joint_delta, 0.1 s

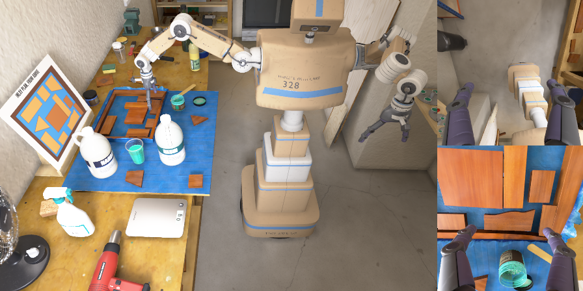R joints 15 124 -104 78 -6 45 -100, -53 -747 76, -3 0 -100, -100 4 3, 121, tips 0 -69 146, 0 68 147. L joints 135 -5 -147 52 -78 70 -140, 469 199 284, 0 0 -100, 0 -100 0, 126, tips 0 75 146, 0 -74 147. Torso joints 533. Base. Camera 1237 -352 1056, -69 -3 -72, -1 100 -3

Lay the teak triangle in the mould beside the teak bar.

R519509486502510504497499t500500500i500500500 L499499499499501501500500 B500500500
